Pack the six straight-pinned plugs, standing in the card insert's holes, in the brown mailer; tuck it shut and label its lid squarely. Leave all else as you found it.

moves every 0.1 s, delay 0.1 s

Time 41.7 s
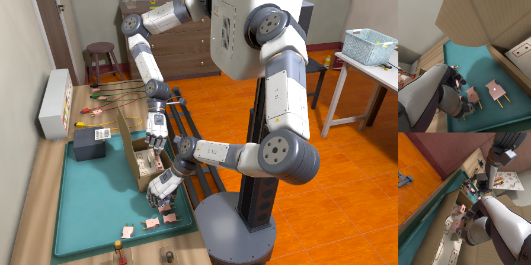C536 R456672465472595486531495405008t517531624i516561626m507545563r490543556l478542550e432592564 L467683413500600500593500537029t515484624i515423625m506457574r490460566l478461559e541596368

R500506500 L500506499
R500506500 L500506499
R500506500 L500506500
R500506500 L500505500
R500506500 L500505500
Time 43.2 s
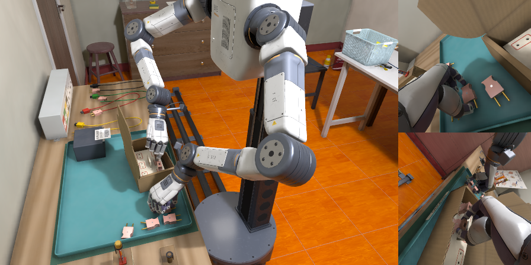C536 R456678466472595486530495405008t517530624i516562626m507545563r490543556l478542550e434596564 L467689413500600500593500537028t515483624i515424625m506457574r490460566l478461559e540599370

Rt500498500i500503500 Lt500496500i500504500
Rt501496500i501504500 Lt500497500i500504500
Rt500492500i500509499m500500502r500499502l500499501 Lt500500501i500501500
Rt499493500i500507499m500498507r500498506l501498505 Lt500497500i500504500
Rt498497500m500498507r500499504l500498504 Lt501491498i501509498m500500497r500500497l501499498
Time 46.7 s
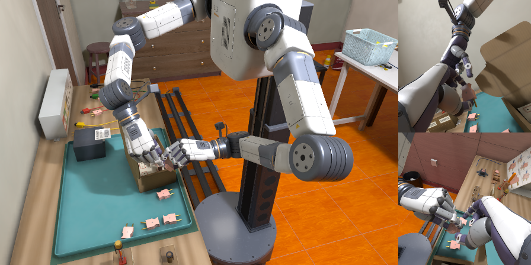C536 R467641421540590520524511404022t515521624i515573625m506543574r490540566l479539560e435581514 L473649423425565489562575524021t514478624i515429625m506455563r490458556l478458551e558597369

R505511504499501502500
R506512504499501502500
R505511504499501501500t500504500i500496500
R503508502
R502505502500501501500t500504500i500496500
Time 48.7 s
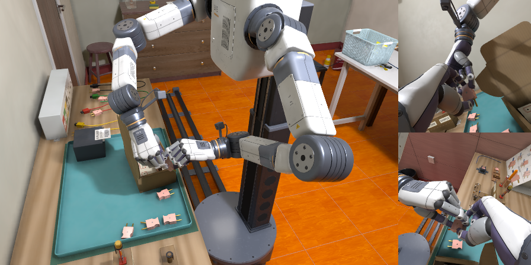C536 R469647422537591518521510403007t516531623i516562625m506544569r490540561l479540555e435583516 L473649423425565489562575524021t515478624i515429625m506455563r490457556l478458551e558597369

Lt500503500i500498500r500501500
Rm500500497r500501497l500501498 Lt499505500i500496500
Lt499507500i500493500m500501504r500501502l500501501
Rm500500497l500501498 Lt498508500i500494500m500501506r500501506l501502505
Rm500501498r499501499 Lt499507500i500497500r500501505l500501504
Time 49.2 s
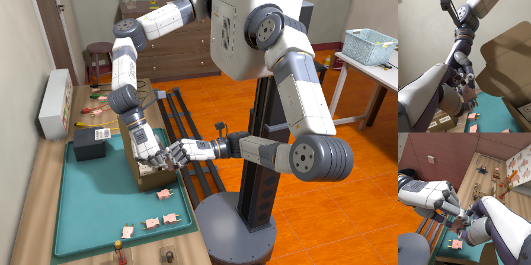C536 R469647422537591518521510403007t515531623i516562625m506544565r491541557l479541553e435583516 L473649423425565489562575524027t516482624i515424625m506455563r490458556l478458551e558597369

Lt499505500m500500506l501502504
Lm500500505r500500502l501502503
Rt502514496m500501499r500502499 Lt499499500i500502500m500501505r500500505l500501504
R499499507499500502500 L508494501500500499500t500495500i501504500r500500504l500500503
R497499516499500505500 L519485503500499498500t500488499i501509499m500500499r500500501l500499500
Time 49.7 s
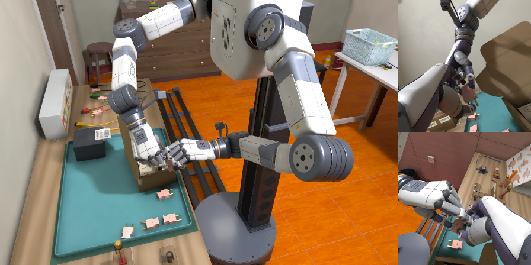C536 R469647422537591518521510403007t515531623i516562625m506545563r490542556l478541551e435583516 L473649423425565489562575524034t515488624i515421625m506456572r490460563l479462557e558597369

R498500528498500508500 L521485500500499494500t500482498i501514498m500500497r500500497l501500497
R500501537497499511500 L515492495501499489500t499500500i500498500m500500499r499500500l501500500
R498503542495499512500 L499506488502501484500m500500502r500500502l500500502
R494505543495499513500 L482519481502502482500r500500502l500500502
R489507542494499513500e489484537 L469527476502504482500r500500501l500500501
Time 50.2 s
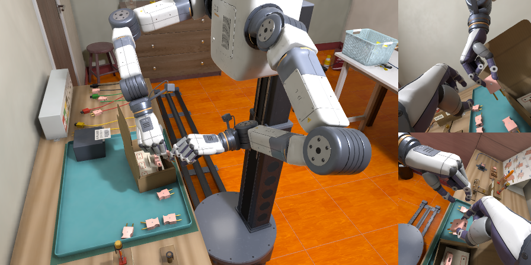C536 R468648436523596514520509402008t516531624i516562625m506545562r490543556l478541551e428576528 L480646422436576489572565525023t515479624i515426625m506457572r490460565l479461558e563589366

R486508540494498512500 L464530475502504482500m500500501
R483508539493497512500 L462530474502505483500
R483510538493496512500 L462529475502506483500t501497500i500501500e475497496
R482512538493496512500 L462528474502506483500t501496500i500502500e471497496
R482514537493496512500 L462527474502507483500t501499500i500500501e467498498
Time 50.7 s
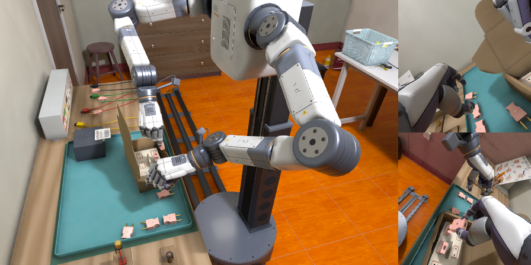C536 R461652456501600503523502403008t516531624i516562625m506545562r490543556l478541551e425573550 L463662409461592496590539520028t515483624i515423625m506456574r490460566l479461559e555586364

R484518537494495512500 L462527474501508483500t500497500i500503500e463497499
R487521536494495512500 L464524475501508484500t500499500i500501500e458493500
R490524532495495511500 L470522477500509485500t500496499i500505499e455489501
R493526526496496509500 L475518479500509486500t499500500i499500500
R496524517497497506500 L483516483499508489500t500496500i500504500
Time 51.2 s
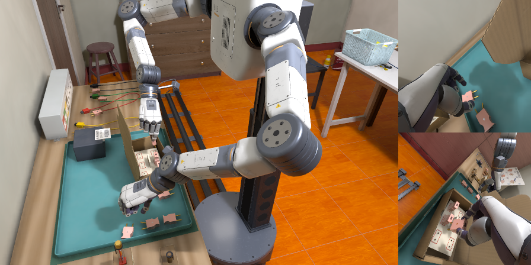C536 R452662475479597490531497405008t516531624i516562625m506545562r490543556l478541551e431582574 L445676396490600501599510505022t515478624i515427625m506456574r490460566l479461559e531581364

R498521510498498504500 L490516488499506492500t500502501i500499501
R500513504 L498513494
R501506501 L500507498500501498500
R500501500 Lt500501500
hold
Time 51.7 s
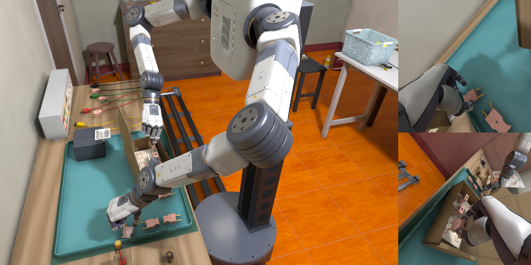C536 R451670479475596487534497406008t516531624i516562625m506545562r490543556l478541551e433586577 L442681392500600500600500498023t515479625i515427626m506456574r490460566l479461559e523579366

hold
R500500500 L500500500
R501503500499501502500 L500502500
R502505499498502504500 L501504500
R501506500 L501506500
R500506500 L500506500500501500500
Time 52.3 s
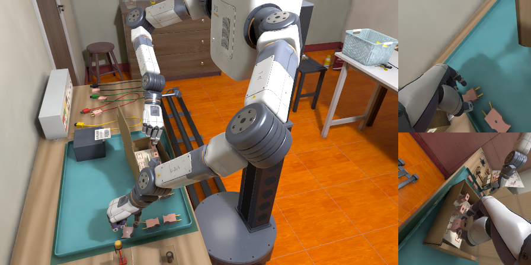C536 R452671479472595487532496405008t516531624i516562625m506545562r490543556l478541551e435590579 L442683392500600500600500498023t515480625i515427626m506456574r490460566l479461559e523580366

R500506500 L500506500
R500506500 L500506501
R500506500 L500506501
R501506500 L500505500
R501506500 L500505500
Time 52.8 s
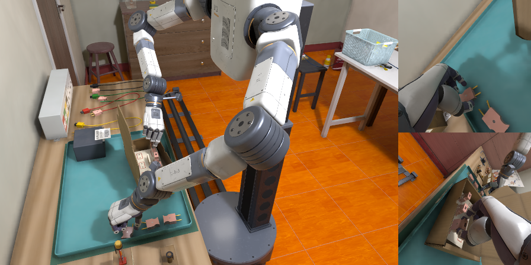C536 R452674479471595486532496405008t516531624i516562625m506545562r490543556l478541551e436592579 L442685392500600500600500497023t515480625i515427626m506456574r490460566l479461559e522582367

R500506500 L500506500
R499506500 L500506500
R500506500 L500506499
R500504500 L500504500
R500502500 L500502500
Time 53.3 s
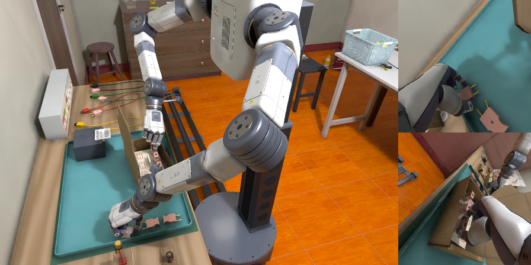C536 R452677479471595486532496405008t516531624i516562625m506545562r490543556l478541551e437594578 L442689392500600500600500497023t515480625i515427626m506456574r490460566l479461559e522584368

hold
hold
Rt502513496i502486495 Lt500497500i500504500
Rt501506499i501494498 Lt500494500i500507500
Rt500499500i500501500
Rt500497500i500502500 Lt500495500i500507500
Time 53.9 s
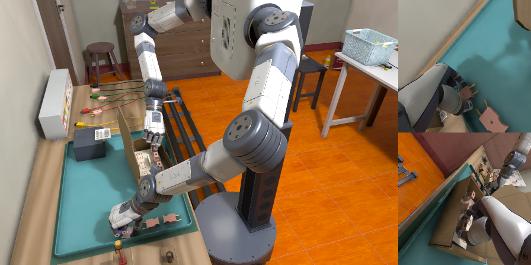C536 R452677479471595486532496405009t516530624i516563625m506545562r490543556l478541551e437594578 L442689392500600500600500497016t515475625i515432626m506456574r490460566l479461559e522585368

Rt500495500i500504500 Lt500499499i500503499
Rt500493500i500506500m500499504r500499502l500499502 Lt500494499i500508498m500500499
Rt499494500i499506500m500499506r500498506l500499503 Lt501488497i502512496m500500497r500500497l500500498
Rt499497500r500499504l501497504 Lt501484496i502515496l501500497
Rm500500506r500497504l501499505 Lm500500497r500500497
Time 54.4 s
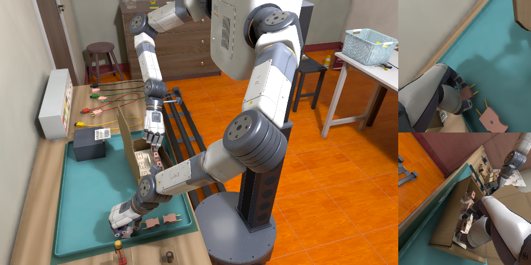C536 R452677479471595486532496405019t516523624i516570625m506544568r490541560l478540554e437594578 L442689392500600500600500497014t515474624i516434625m507456572r490460564l479461558e522585368

Rm500500505r500498504l500500503 Lm500500497r500500497l501499497
Rt500500501m500499505l500500503 Lm500500497r500500497
Lm500500497l500500498
Rt500498500i500502500m500500502r500500502l500500502 Lm500500497r500499497l500500498
R500495500t500498500
R500488500501500500500r500501501 Lm500500497r500499497l500499498
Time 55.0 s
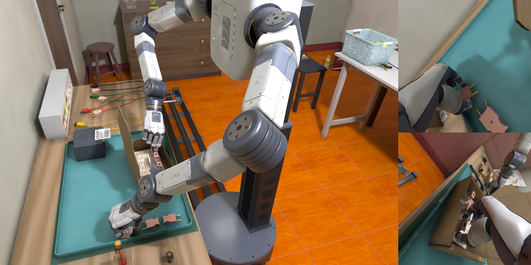C536 R452677479471595486532496405020t515522625i515571625m506543574r490539564l478539558e437594578 L442689392500600500600500497014t515474624i515434626m507456568r490460560l479461554e522585368

R501480497504500498500r500501501 L502492502498500501500
R502474494508500496500 L504482506496500503500m500500497r500499498
R504473490512500496500 L514477514493502506500m500499498l500499499
R507477486513499495500e479464458 L526478524489504508500e532505494
R511480481514497495500e481465449 L537483532486505510500m500499499r499499499l500499499e535509497
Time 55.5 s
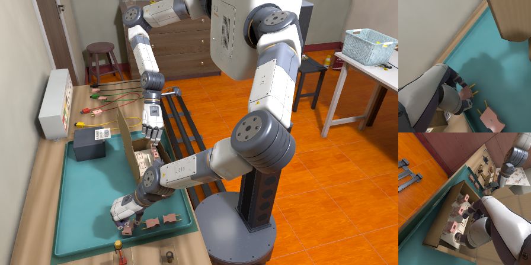C536 R453667477476597498532506405023t515521624i515573625m506544574r490540566l478540559e429581567 L445682396495600493600505495014t515474624i515434626m507456563r490458557l478459552e531585365

R513482476514495495500 L542489536486506511500e532513500
R516484470512494495500 L545496538486507510500e527516503
R517486465509493495500 L545500538487508509500e521517505
R517487463507492495500 L547503538487510508500e518517506
R516489463506491495500 L546504536487510507500e515518508
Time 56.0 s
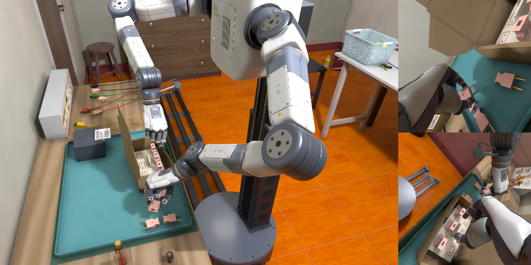C536 R460658463484597515542521412023t515521624i515573625m506544574r490540566l478540559e425568540 L466678413476593471596519480014t515474624i515434626m507455563r490457556l478458551e544592366

R514490462504491494500 L544503536487511506500e512519509
R513490461503491493500 L541502535486512506500e509519509
R511491461502491492500 L532497529486512506500e506516508
R509490460502491491500 L521491523485512505500
R506490460503491491500 L502482511485511504500
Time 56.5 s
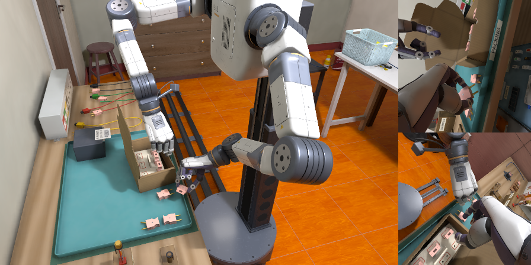C536 R467653444492598520558521421023t515521624i515573625m506544574r490540566l478540559e430570521 L486677429458580457587522457014t515474624i515434626m507455563r490457556l478458551e548600370

R505489459503490490500e520527468 L485472502485511504500
R504490463504491490500e523530469 L472466493486509504500
R503491469504492491500e524526470 L468465491488507504500
R502491476504494494500e522517474 L475470494490505504500
R503492481503496496500e520513478 L487478499491504504500
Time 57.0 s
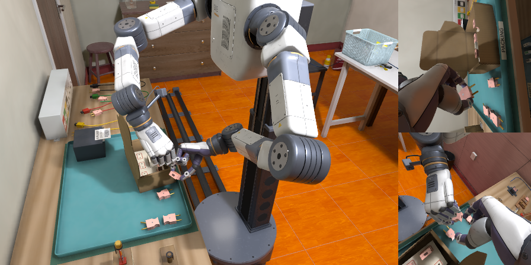C536 R469649427504597525572515432023t515521624i515573625m506544574r490540566l478540559e438581508 L477664428446566448578516440014t515474624i515434626m507455563r490457556l478458551e546596368

R503495489502498498500e514509485 L497487502494503503500
R502498495501499499500 L500495502
hold
R499500500
hold
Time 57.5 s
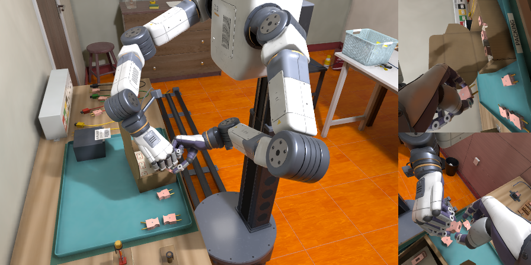C536 R470646422507596529575514435023t515521624i515573625m506544574r490540566l478540559e444585501 L474657428442559445575514436014t515474624i515434626m507455563r490457556l478458551e544595368

hold
R501506502
R501513504500499500500
R501515505
R500513504t500505500i500495500
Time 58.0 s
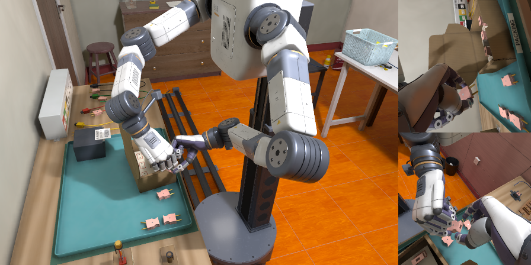C536 R470649423507596529575514436023t515521624i515573625m506544574r490540566l478540559e445587502 L474657428442559445575514436014t515474624i515434626m507455563r490457556l478458551e544595368

R500509503
R500506502500499500500t500505500
R500503501t500505500i500495500
Rt500504500
Rt500504500i500495500
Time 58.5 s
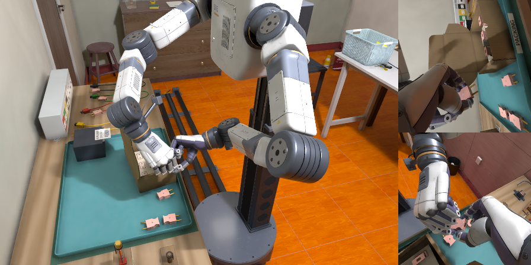C536 R470653424507596529576514437014t515526624i516568625m506544574r490540566l478540559e445588502 L474657428442559445575514436014t515474624i515434626m507455563r490457556l478458551e544595368

Rt500504500i500495500
Rt500504500i499500500
Rt500503499i500496499
Rt500509497i501490497m500500498r500500498l501500499
Rt501514495i503483494m500500497r500500497l501500497
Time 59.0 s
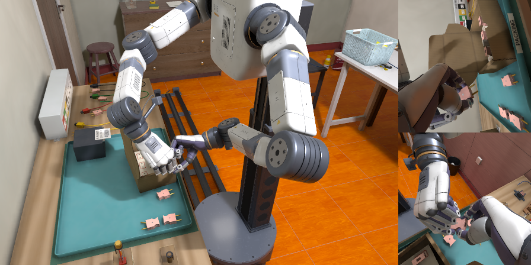C536 R470653424507596529576514437009t515530625i515565626m506544574r490540566l478540559e445588502 L474657428442559445575514436014t515474624i515434626m507455563r490457556l478458551e544595368

Rt501516495i503482494m500500497
R500500500m500500497r500500497
Rm500500497r500500497l501500498
Rm500500497l501500498
Rm500500497r500500497l500500498
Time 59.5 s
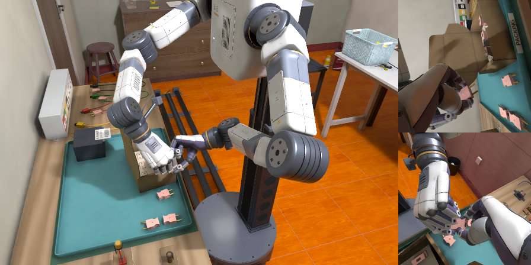C536 R471653424507596529576514437007t515532624i516563625m507544570r490540562l479540556e445588502 L474657428442559445575514436014t515473624i515434626m507455563r490457556l478458551e544595368

Rm500500497l500500498 Lt500493498i501508498
Rm500500497r500501497l500500498 Lt500501500i500501500
Lt500502500i500498500
Rm500500497l500501498 Lt500504500i500496500
Rr499501498 Lt500510500i500489499m500501503r500501502l500501501
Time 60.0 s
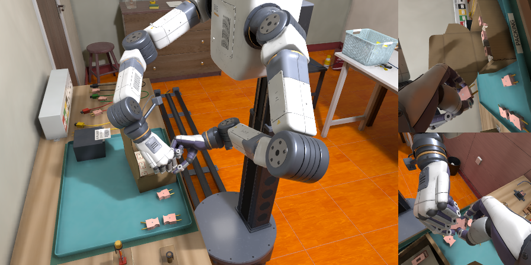C536 R471653424507596529576514437007t515532624i516563625m507544565r491541558l479540553e445588502 L474657428442559445575514436017t515475624i515432626m507455563r490457556l478458551e544595368

Lt500511500i501486499m500501507r501503503l501503503
Lt500508500i500491500m500502507r500502506l501502505
Rm500501499r500502499l500501499 Lt500503500i500497500m500501507r500501504l501501503
Li500501500m499500505r500500503l500500502
Lr500500502l500500502
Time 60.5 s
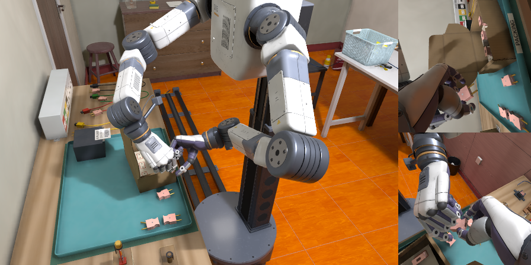C536 R470653424507596529576514437007t515532624i516563625m507544563r490542556l478541551e445588502 L474657428442560445575514436033t515486624i515419625m507457570r490460561l479461555e544595368

Li500501500r500500502
Lm500500501r500500502
R498499500499501500500 L505498501502501500500t500497500i500502500r500500503l501500503
R494497498498502501500 L514495502507502500500t501491499i501508499m500500499r500500501l501500501
R491497501497504503500 L522496501513502499500t500496500i500504500m501500500r500500502l501500502
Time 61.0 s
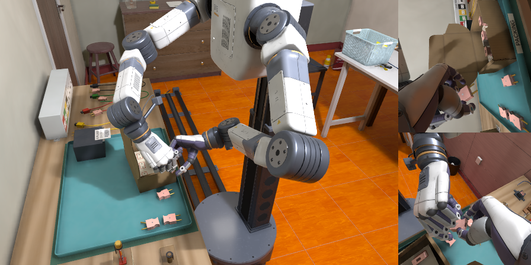C536 R470653424507596528576514436007t515532624i516563625m507545563r490543556l478542551e445588502 L474657428441560445575515436032t515485624i515421625m506457574r490460564l478461558e545594367

R493498507495505505500 L523500497517500498500t501491499i501509499m500500498r500500499l500500499
R496500515494506506500e483505529 L520505494519498497500t500504501i500497501m500500501r500500501l500500501
R498502520493506506500e483509536 L515508494518495497500
R499503523492506506500e483506537 L511510495517492496500
R500504524492506507500 L507511497516489495500
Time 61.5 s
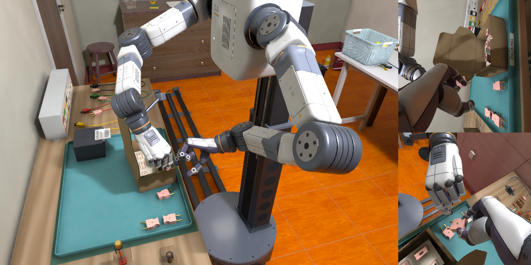C536 R467653428501598520569514429007t515532624i516563625m507545563r490543556l478542551e439590513 L484658427444575463577529443026t515481624i516425625m506457574r490460565l479461559e557586364

R500505524492506507500 L504512498515488494500
R500506523493506506500 L501511499513487494500
R498506521493506506500 L498511500512485493500
R496506519493506506500 L495510501511484493500e485512503
R493507517492506506500 L492510502510484493500
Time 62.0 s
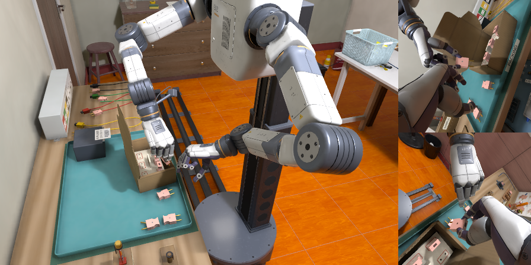C536 R467655439490599507559511420007t515532624i516563625m507545563r490543556l478542551e432590531 L487664427460588473590532469029t515483625i515423626m506457574r490460566l479461559e556588365

R490508515492507506500 L490509501509484493500
R488507512493507506500 L488509502508483492500
R487507510493507506500 L486509502508483492500
R485508508493506506500 L484508502508483493500
R482510507493507506500 L483508501508484493500
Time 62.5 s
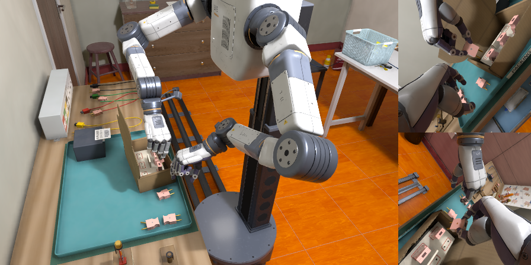C536 R460659446479598494547505412007t515532624i516563625m507545563r490543556l478542551e432595546 L481670428481596480598521504029t515484625i515423626m506457574r490460566l479461559e546597368

R481511505492507506500 L481508501508484493500
R480512504493507506500 L478509501508483493500
R481514503494506505500 L476510500509483494500e477510508
R482516502495506504500 L475511499510484495500e479508508
R487516500496504503500 L478514498508487496500e484507507
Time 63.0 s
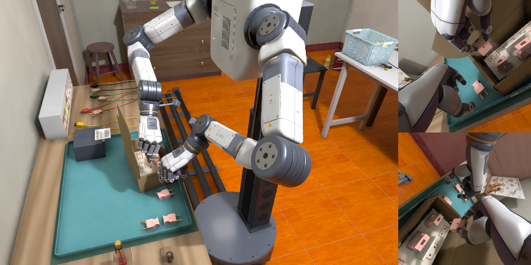C536 R451665448468594487537499407007t515532624i516563625m507545563r490543556l478542551e436602555 L471675429496600492594506534029t515484625i515423626m506457574r490460566l479461559e535602373

R493514500497502502500 L483518498506491498500e489508507
R497510500 L489516498504494499500
R499505500
R500501500500501500500
hold
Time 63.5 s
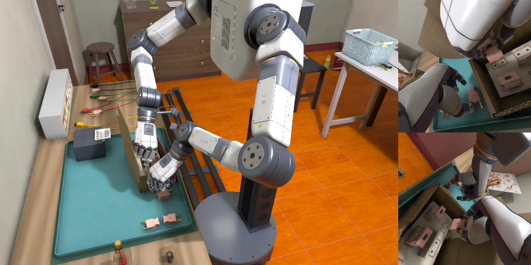C536 R447670448466593484534496406007t515532624i516563625m507545563r490543556l478542551e438605556 L465681429500600500589500546029t515484625i515423626m506457574r490460566l479461559e532605375

R500500500
L500501500
R500503500499500501500 L500503500
R500505500498500502500t502515496 L500505500
R500506501499501502500 L500505500
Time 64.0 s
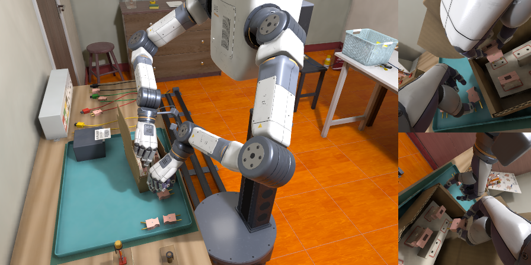C536 R448671448465592484533496406007t515532624i516563625m507545563r490543556l478542551e439607556 L465682429500600500589500546029t515484625i515423626m506457574r490460566l479461559e532605375

R499505500 L501506500500501500500
R500506500 L501506499
R500506499 L500506499
R500506500 L500506500
R500506500 L500506501
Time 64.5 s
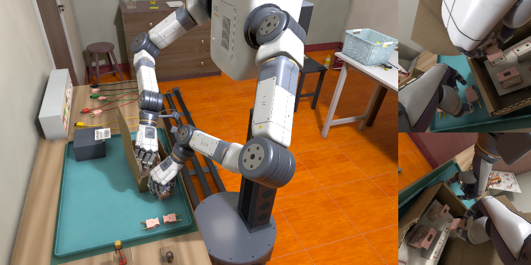C536 R447673448464592484533496406007t515532624i516563625m507545563r490543556l478542551e440608556 L465685428500600500589500545029t515484625i515423626m506457574r490460566l479461559e532606376

R500506500 L500506500
R500506500 L499506500
R500506500 L500506500
R501507500 L500506500
R500505500 L500505500
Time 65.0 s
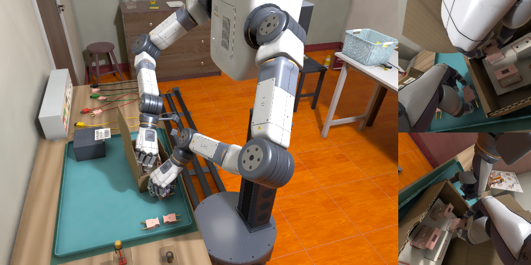C536 R447676448464592484533496406007t515532624i516563625m507545563r490543556l478542551e441609556 L465687428500600500589500545029t515484625i515423626m506457574r490460566l479461559e532607376

hold
R500500500
hold
hold
Rt501508498i501492498 Lt500493500i500505500
Rt499500500i500499500
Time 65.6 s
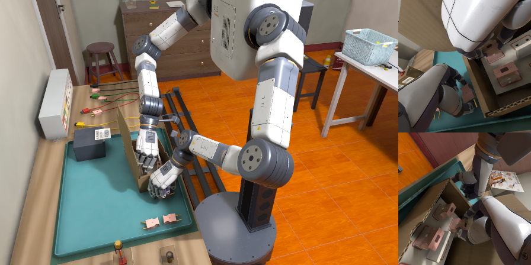C536 R447678448464592484533496406007t515532624i516563625m507545563r490543556l478542551e442610556 L465689429500600500589500545029t515483625i515423626m506457574r490460566l479461559e532608377

Rt500498500i500502500 Li500506500
Rt500496500i500504500 Lt500498500i500506500
Rt500493500i500506500m500500502r500499502l500499501 Lt500495499i500506499
Rt500493500i500506500m500499506r500496503l501497503 Lt501489498i501510498m500500497r500500497l500500498
Rt500495500i500503500r500499505l501498505 Lt501483496i502514496l501500497
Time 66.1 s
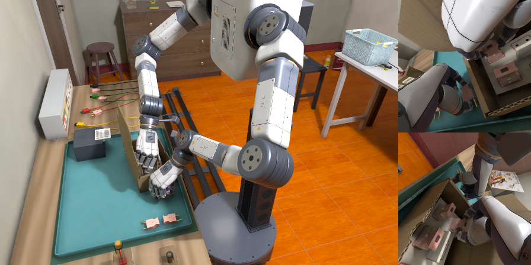C536 R447678448464592484533496406016t515526624i515569625m507545564r490542557l478541551e442610556 L465689429500600500589500545021t515479625i515428626m506457574r490460566l479461559e532608377

Rm499500506r500499504 Lt501484496m500500497r500500497
Rm499500506r500502505l500500503 Lt500483496i501515496m500500497r500500497l501499497
Rr500499505l500501503 Lt501484496m500500497r500500497
Rm500499504l500500503 Lm500500497l500500498
Rr500499503 Lm500500497r500500497l500500498
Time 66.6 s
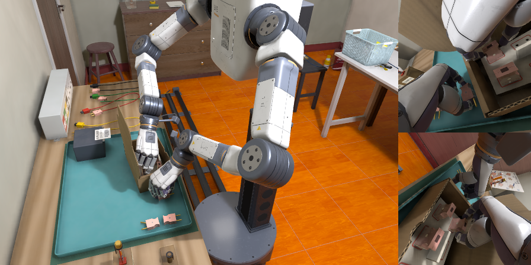C536 R447678448464592484533496406020t515523624i515571625m506544573r490541564l478540557e442610556 L465689428500600500589500545020t515477624i515428625m506456569r490460561l479460555e532608377

R500495500499498500500t500498500i499502500
R501487501497496500500l500500501 Lm500500497r500499497l500499498
R501482504494493501500 L501494500501501501500
R502485508491490501500 L501482499501504501500
R501489510489487501500 L502472499502508503500m500499498r500499499l500499499
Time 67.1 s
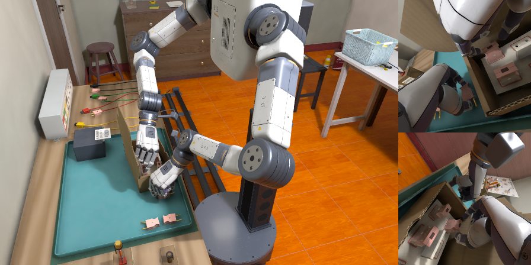C536 R448672449464590476539491408022t515521624i515573625m506543574r490540566l478539559e440608558 L466687428499600500590500544020t515477624i515428625m506456565r490459557l479460552e533607377

R501493510488485501500 L502469501504513504500e513474482
R500495511488485501500 L502471502505517505500e515472482
R500497513488485501500 L502475504506518506500m500499499r499499499l500499499e515474484
R500498514488485501500 L501479506506519506500
R499498515488485502500 L500482509505519506500
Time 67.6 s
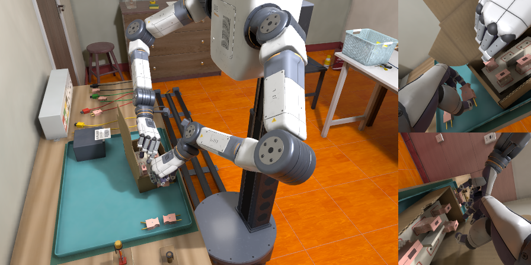C536 R449669454472581449561475425022t515521624i515573625m506543574r490540566l478539559e435597566 L466673430492599509598506521020t515477624i515428625m506455563r490458556l478458551e539596369

R498498516488485502500 L499485511505519505500
R498498517488485502500 L498487513506519505500
R498497518488485502500 L497489515506519505500
R499497519488485502500 L496490517505519506500
R498496520488486502500 L495491519505518506500
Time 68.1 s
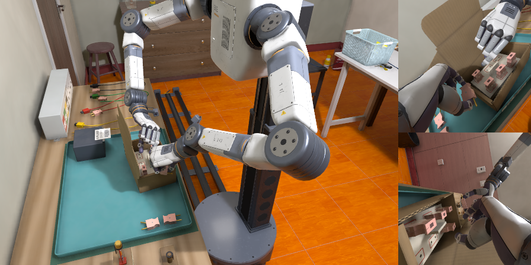C536 R449667461485567428579465450022t515521624i515573625m506543574r490540566l478539559e431588567 L465666437488597521598514488020t515477624i515428625m506455563r490458556l478458551e543588365

R498495521487486502500 L494492521506518505500
R499494521487486503500 L494493524506519505500
R499493520488485503500 L493494525505519505500
R499492520488485503500 L493494526505519505500
R499491520488486504500 L492494527506518505500
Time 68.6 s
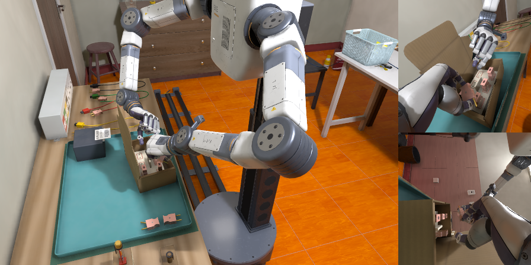C536 R449663471502549413590461480022t515521624i515573625m506543574r490540566l478539559e431586569 L462662449489593534587526459020t515477624i515428625m506455563r490458556l478458551e536586365

R500491519487486504500 L492493529506518506500
R501490518487486504500e503506504 L492493530506519506500
R502490516487486503500e504507503 L492493529505519506500t500485497r500499500
R502491516488486503500 L492492529505519505500
R501491514488486503500 L493491528506518505500
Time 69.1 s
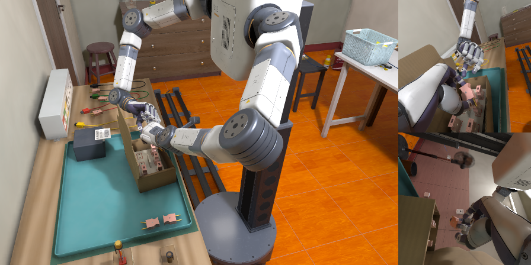C536 R450657482524528407594468514022t515521624i515573625m506543574r490540566l478539559e432588571 L458658466494588547564540434021t514477624i515428625m506455563r490457556l478458551e516583369

R501491512488487503500 L493490525506518505500
R501492510489488503500 L495491521505516505500e476499512
R501494508492490502500 L496492516504512504500
R501497505495494501500 L498495510502508502500
R501499502498497501500 L499497504
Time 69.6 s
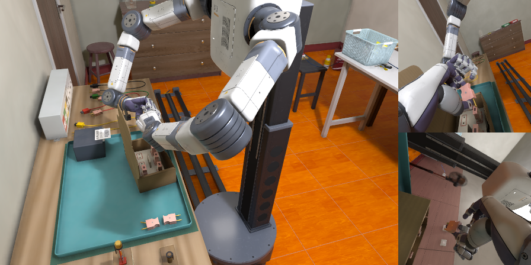C536 R451653486539515409590475535022t515521624i515573625m506543574r490540566l478539559e432589568 L456654475499584554545549425021t514477624i515429625m506455563r490457556l478458551e506582374

hold
R500500500500500500500
hold
R500500499
R503500494500500501500
R506501488
R507501485500500501500
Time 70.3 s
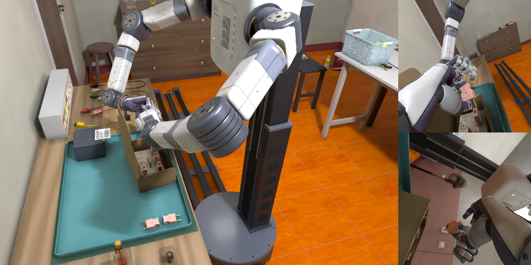C536 R452653485540514410590477536022t515521624i515573625m506543574r490540566l478539559e431589567 L456653476500584554543549424021t514477624i515429625m506455563r490457556l478458551e504582375

R506501487500501501500t500505500i500495500
R505501491
R503501494t500505500i500494500
Rt500504500i500494500
R500500499t500503500i500494500
